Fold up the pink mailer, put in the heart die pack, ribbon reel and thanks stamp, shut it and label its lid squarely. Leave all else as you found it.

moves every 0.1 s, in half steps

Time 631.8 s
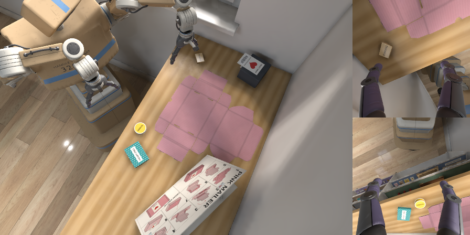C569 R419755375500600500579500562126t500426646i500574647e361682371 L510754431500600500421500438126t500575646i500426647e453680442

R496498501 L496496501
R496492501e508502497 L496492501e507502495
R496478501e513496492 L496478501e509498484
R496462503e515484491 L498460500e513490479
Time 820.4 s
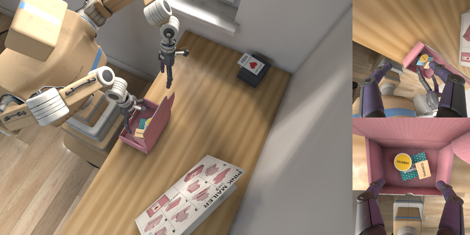C569 R457762351521597488454499411118t500432646i500567647e403672326 L488738389491594468527471408083t500548646i500449647e471676461

R498500498502500498500 L531476492491454528500t500501500i500504500
L529482489494458525500t500501500i500505500
L526486487496462521500t500499500
L524490484498466521500i500505500e500498478
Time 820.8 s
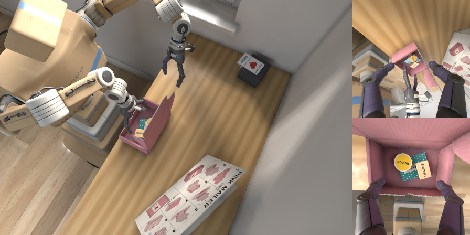C569 R458763351521597489454500411118t500432646i500567647e403672326 L496734386484589458561476425075t500547646i500455647e472678460

L522490484500468520500t500497500i500504500
L523490482501468518500t500497500i500504500
L523492482501466518500t500497500i500503500
L523492482500466520500t500496500i500503500
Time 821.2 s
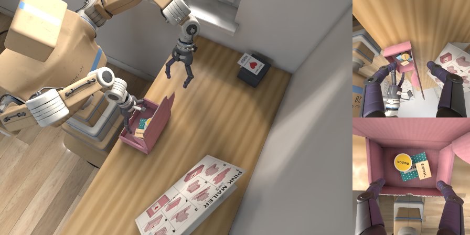C569 R458763351521597489454500411118t500432646i500567647e403672326 L501733383482587454580486442067t500543646i500459647e472678455

L522492484500468520500t500498500i500504500
L520492484499470518500t500492499i500513498
L510494490500480512500t500497500i500504500
Lt500499500i500497500
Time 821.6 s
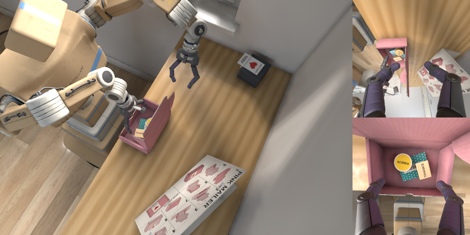C569 R458763351521597489454500411118t500432646i500567647e403672326 L505732380480585451590496456054t500538646i500466646e473680449

Lt500502501
Lt500502500
L496498499t500501500
hold
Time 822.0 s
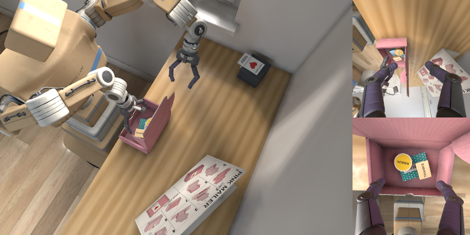C569 R458763351521597489454500411118t500432646i500567647e403672326 L505732380480585451590496456061t500539646i500461646e473680449

R495496497
hold
R495498497
hold
R496498499
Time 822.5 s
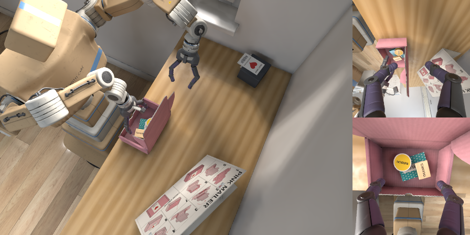C569 R457763351521597489454500411118t500432646i500567647e403672325 L505732380480585451590496456062t500539646i500461646e473680449

hold
hold
Re507512495
Rt500499500i500501500e514520487
R504520497t500493500i500507500e526538485
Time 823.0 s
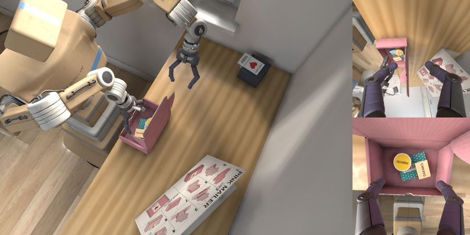C569 R457763351522597489454500411120t500431646i500568647e404674324 L505732380480585451590496456062t500539646i500461646e473680449

R512554498t500494500i500505500e533552494
R519574495500502500500t500490496i500511496
R524574488t500490495i500509496
R525562483i500508496
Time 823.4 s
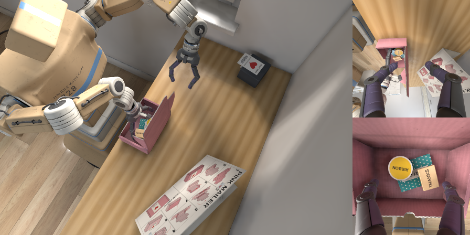C569 R462778349521597489453500412126t500419643i500580644e410685324 L505732380480585451590496456062t500539646i500461646e473680449

R527546481t500497498 Lt500499500i500501500
R522534486 L502506487498496502500t500497500i500504500
R513530492e514538498 L515522471497492505500t500490498i500515498
R505522495e511534494 L523536457495488507500t500495500i500505500
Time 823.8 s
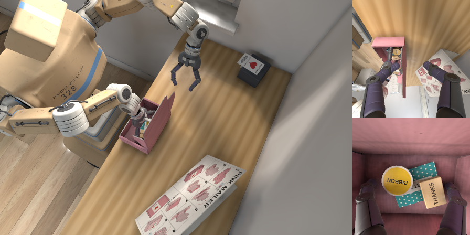C569 R467784347521597489453500412126t500416641i500584641e413692324 L508735376480584449591497460047t500533645i500469646e474681446

L526540453495488507500i500501500
Rt500502501i500497501 L519544458495490507500t500494499i500508499
L510550466497492505500t500499500i500500501
Rt500503502i500496502 L497558474t500495499i500508499
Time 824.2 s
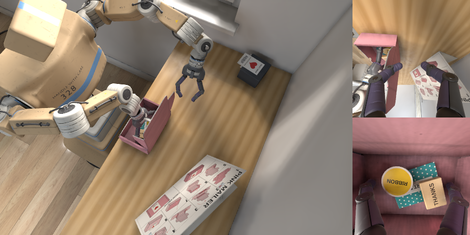C569 R467785347521597489453500412126t500415640i500585640e414693323 L511744369479581446594500465040t500530645i500473646e476690438

L486564478t500501501i500497501
Rt500507504i500490505 L469552495
Rt500512505i500483507 L450524515498500498500t500501501i500497501
Rt500514506i500480508 L437502523494502499500i500498500
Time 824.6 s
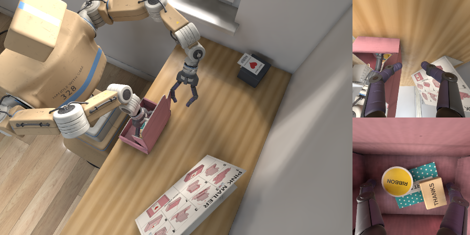C569 R467784347521597489453501412126t500416640i500585640e414693323 L504754369480581444594499466041t500530646i500473646e480697447

Rt500513506 L431496514488504500500
L432498496481506505500i500496500
L435500477475510510500t500498500i500498501
L449500462474512513500t500497499i500502500
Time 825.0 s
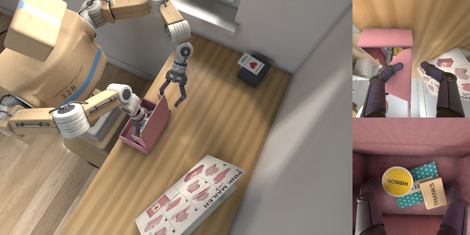C569 R467784347522597489453501412126t500416641i500585640e414693323 L492754367474571435592498462036t500529646i500476646e482705460

L459500452474512513500t500492498i500509498
Rt500512505i500482507 L474498454479508510500t500486496i500517495
L481500461489506506500t500480493i500526490
Rt500511505i500483507 L489498471t500488496i500516494
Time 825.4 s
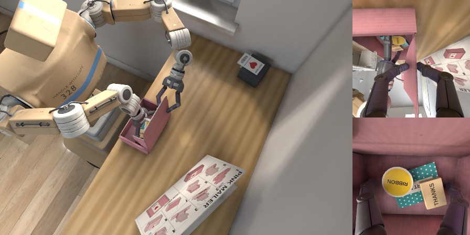C569 R467784347521597489453501412126t500416641i500584640e414693323 L487754359467562429590499457012t500517643i500488642e483712458

Rt500512505i500482507 L495498483t500488497i500514495
Rt500513506i500481508 L498496490t500490498i500511497
L499496492t500490497i500511496
L498496490t500488496i500515494
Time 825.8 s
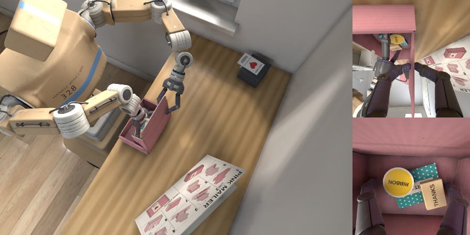C569 R467784347522597489453501412126t500417641i500583641e414693323 L487754357467562429590499457001t500512643i500494642e483712456

L498496490t500487495i500517493
L499496492t500486494i500518491
Rt500509504i500485506 Lt500484493i500520490
Rt500508503i500487505 Lt500483492i500521489
Rt500507503i500488505 Lt500484493i500520490
Rt500506503i500490505 L496498499t500492497i500510496
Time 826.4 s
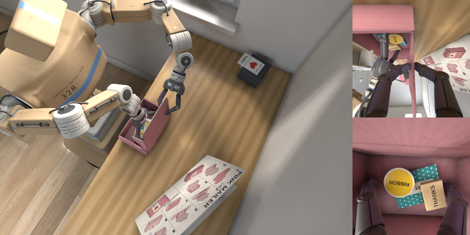C569 R467784347522597489453501412126t500418642i500583641e414693323 L488754356467562429590499457000t500511643i500494642e483711455

L494498503t500500499i500501500
L495498507t500502500i500498500
L497498509i500500499
Rt500504502i500492504 L500498514i500499499
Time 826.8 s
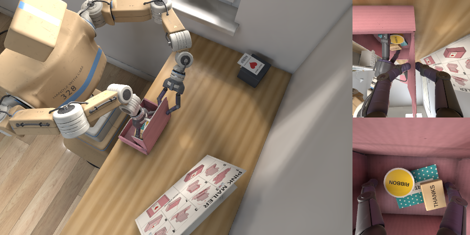C569 R467784347522597489453501412126t500418642i500582642e414693323 L488754357466562429590499457007t500515644i500491643e483711457

Rt500503501i500494502 L501498520504498497500t500499499
Rt500502501i500496502 L504496532509496494500t500514500i500484501
Rt500502501i500497502 L506494546515492493500t500521501i500472503
Rt500504502i500494503 L511488561525490490500t500517501i500478503
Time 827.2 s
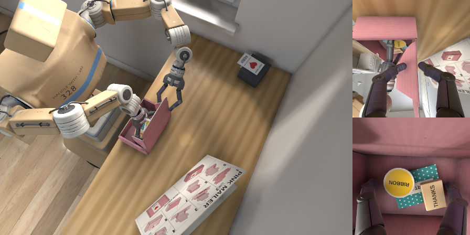C569 R467784346522597489453501412126t500418641i500583641e414693323 L489754363471566431591498459034t500528645i500477645e483709461

Rt500505502i500491504 L517480572534486486500t500517500i500479501e489438518
Ri500492504 L516478558530488487500t500510500i500488500
Rt500504502 L507486529517494493500i500492500
Rt500505503i500491504
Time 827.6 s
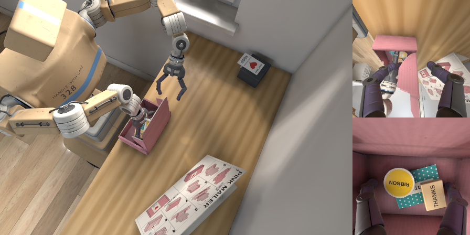C569 R467784347522597489453501412126t500418641i500583641e414693323 L492751375481579442594498466068t500543646i500458646e481700464

Rt500506503 L498498498
hold
Rt500505502i500492503 L498498500
L498498498
Ri500491504 L497498496
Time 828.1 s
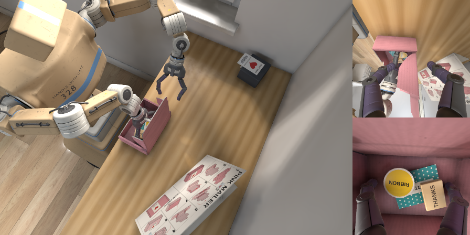C569 R467784346522597489453501412126t500417641i500583641e414693323 L492751375481580443594498466071t500544646i500456646e481700464

Rt500509504i500486506
Rt500512505i500481508 L495498497
Rt500513506i500479508
hold
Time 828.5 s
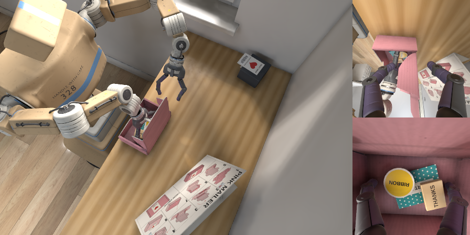C569 R467784346522597489453501412126t500418641i500583641e414693323 L492751375481580443594498466071t500544646i500456646e481700464

Rt500512505i500481507 L500492498t500499500i500501500
Rt500510505i500483507 L509470494502500500500t500493500i500510500
Rt500509504i500485506 L516446489t500495500i500505500
Rt500508504i500487506 L520434486502498500500t500495500i500505500
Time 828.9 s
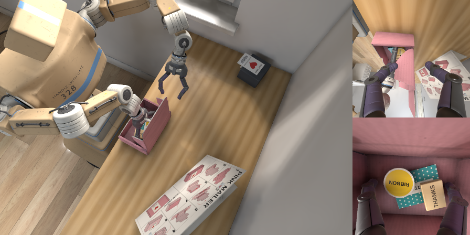C569 R467784346522597489453501412126t500418642i500583641e414693323 L495744373481580444594499466060t500539646i500462646e480696460

Rt500507503i500488505 L522432486502498502500t500495500i500505500
Rt500506503i500489505 L521430482504496501500e474438446
Rt500506502i500491504 L520424476504494499500t500495500i500505500e464430435
Rt500505502 L518418466506492499500t500496500i500505500e449424418
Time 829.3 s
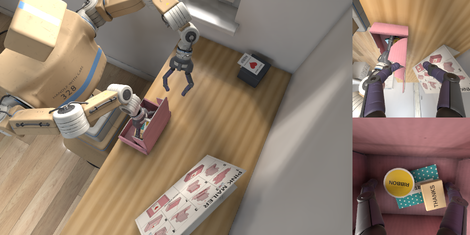C569 R467784347522597489453501412126t500418641i500583641e414693323 L500730369481581445595500469049t500533646i500467646e476684450

Ri500492504 L514414455508490499500t500496500i500505500e436434391
Rt500506503i500490505 L505422438506492497500t500496500i500505500
Rt500507503i500488505 L493446428503494495500t500496500i500504500
L483480424i500505499
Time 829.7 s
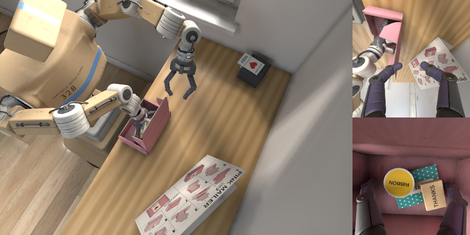C569 R467784346522597489453500412126t500417641i500583641e414693323 L501716357486584448596500473039t500528646i500473646e463675428

Ri500489505 L474514432t500493499i500511498
L476542455500504500500t500500501i500499500
Rt500508504i500488505 L476550482498508500500t500502501
L463532507497516496500i500494501
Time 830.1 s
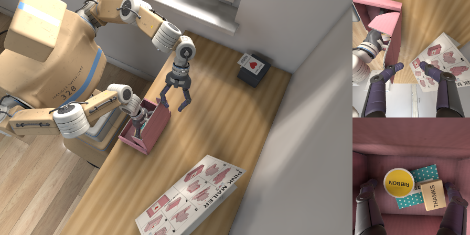C569 R467784346522597489453500412126t500417641i500583641e414693323 L496724349484584448595500470035t500527646i500475646e462678422

L445512522497524494500t500502500i500496501
L436510528496528490500i500496501
L439524525497528492500t500499500
L455538522500516498500i500492501
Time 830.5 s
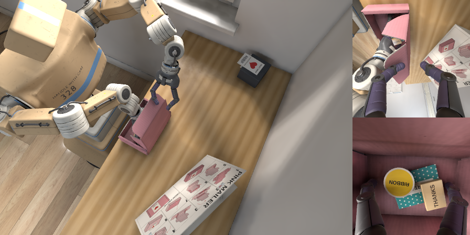C569 R467784347524596488453501412126t500418641i500583641e414693323 L485728353479584449588493453033t500528646i500479646e469679435

L472546515503500506500t500499500i500491502
L487546508505486517500i500489503
L501540504508478525500i500487504
L510532498510478525500i500485504
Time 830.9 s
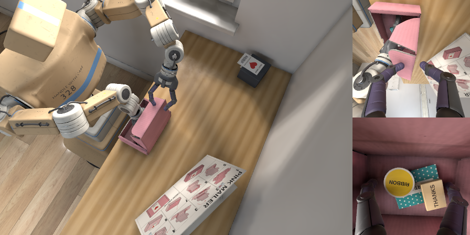C569 R467784347524596488453501412126t500418641i500583641e414693323 L483735355474582450592506462037t500527646i500474646e474685438

L515522493507482519500i500487503
L524510486506486511500i500493501
L529500481503492506500i500498501
L520496484i500503500
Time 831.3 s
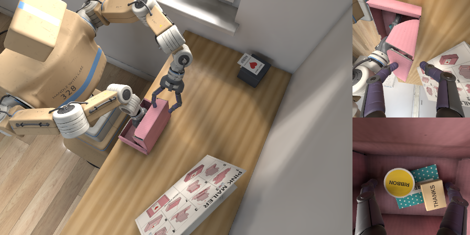C569 R467784347522597489453501412126t500418641i500583641e414693323 L488736352471582450594515470048t500527646i500462648e472686431

L509498492i500507500
Li500509499
Li500511499
Li500511498
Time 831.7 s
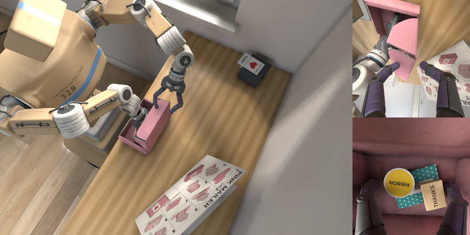C569 R467784346522597489453501412126t500418641i500583641e414693323 L489736352471582450594515470044t500527646i500467648e470685429

Li500511498
Li500510498
Li500509498
hold
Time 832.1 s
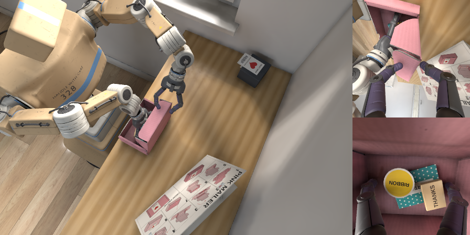C569 R467784346522597489453501412126t500418641i500583641e414693323 L489736352471582450594514470037t500527646i500474646e471685429

Li500506499
hold
hold
R478498502 Li500503500
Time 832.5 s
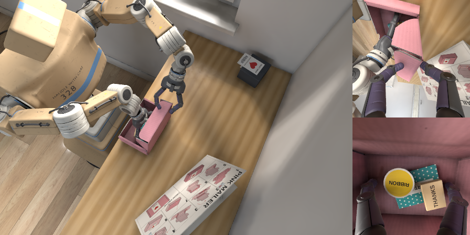C569 R467784346522597489453501412126t500418642i500582641e414693323 L489736352471582450594514470034t500527646i500476646e471685429

R460480505500502502500t500509504i500486506
R442468518t500511504i500483506 Li500502500
R435458532i500489504
R448446529t500502501i500497501 Li500501501
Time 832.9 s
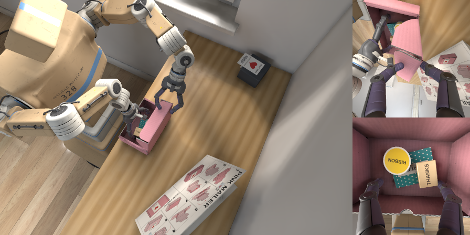C569 R456778351521597489452501412119t500430646i500565648e411687320 L489736352472582450594514470034t500527646i500476646e471685429

R469436520t500497500i500505499 Li500500501
R482432511t500499500i500505499
R484432503t500503500i500501499
R476428480t500504501i500494501e465450486 Li500500499
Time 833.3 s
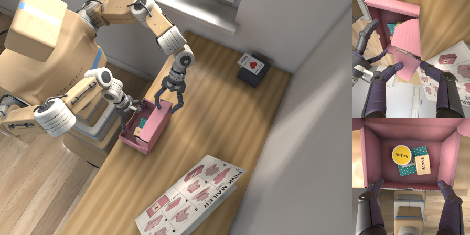C569 R452764352521597489452501412122t500430646i500568647e407679321 L489736352471582450594514470036t500527646i500475647e471685429

R466430455t500505502i500491502e451442466
R451446431500502498500t500502501i500495501
R443472419502506498500t500497500i500505500 Li500501500
R447490416512520498500t500493498i500511498
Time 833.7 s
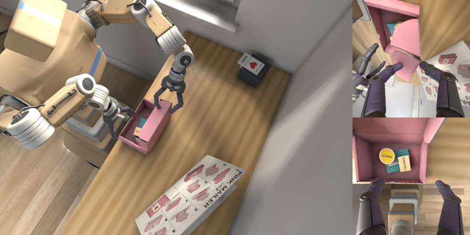C569 R443755338523597490450502414120t500430647i500566648e396670309 L489736352472582450594514470037t500527646i500474646e471685429

R456500421522536500500t500493498i500511498 Li500501501
R464504425535552500500
R470506432543562501500t500496498i500504498
R472506436547566500500t500498499
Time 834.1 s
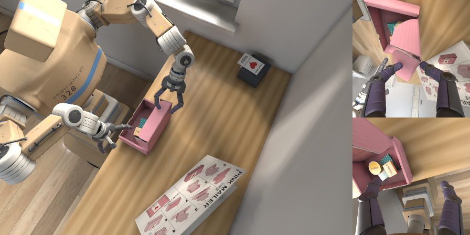C569 R437756323522597507422522442126t500424645i500575646e384676285 L489736352472582450594514470037t500527646i500473647e471685429

R472508436545568500500t500496498i500504498e417554409
R475510439545568502500e418556425
R485516448545566504500t500496497i500505497e428558439
R504528463544566510500t500493495i500507495
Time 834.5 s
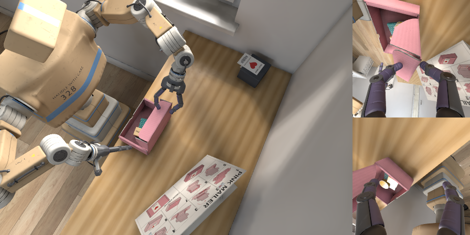C569 R433759312528592526405531494126t500419642i500580643e367687269 L489736352472582450594514470038t500527646i500473647e471685429

R524542477544564519500t500498499i500502499 Li500502500
R546558494545562525500t500488492i500513492
R559566510545556527500t500497499i500504498
R558566530544542519500t500487489i500514490
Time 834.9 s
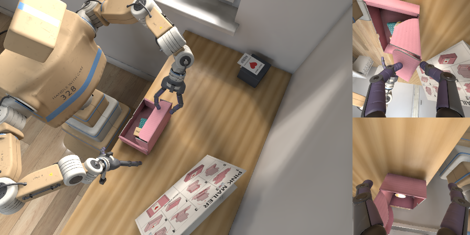C569 R441770311526587542408511537126t500410637i500588638e370700265 L489736352472582450594514470038t500527646i500473647e471685429

R553556548541526505500t500500499i500501498
R546542567537510489500t500492493i500509494
R541528574533504482500t500501500i500503498
R527510552522500486500i500500499
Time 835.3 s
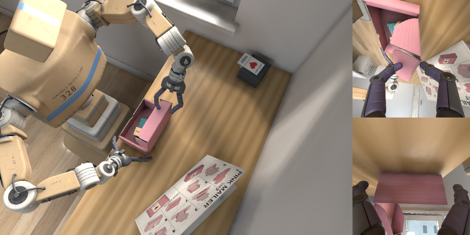C569 R452780324534571562413499549126t500405632i500596633e375714265 L489736352472582450594514470038t500527646i500473647e471685429

R510496523t500505504i500496501 Li500503499
R501490506i500496502
R498490502t500508506i500490507
Rt500511508i500488509
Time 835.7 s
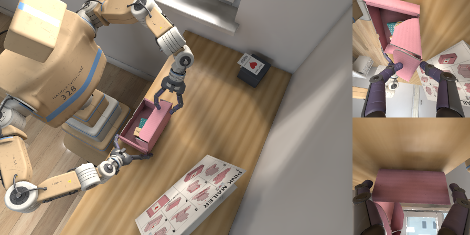C569 R453779325535569563412500548126t500413638i500588638e375716265 L489736352472582450594514470037t500527646i500474646e471685429

Rt500511507i500489508
Ri500493505
Rt500501500i500494502
Rt500505502i500486505
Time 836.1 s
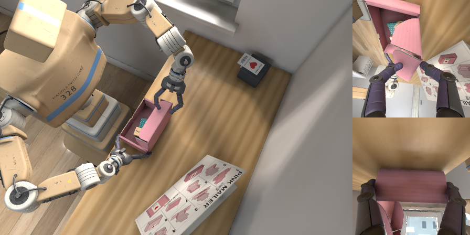C569 R453779325535569563412500548126t500417641i500582642e375716265 L489736352472582450594514470037t500527646i500474646e471685429

Rt500511504i500479506 Li500502500
Rt500512505i500482506
Rt500513505i500483506
L498502502
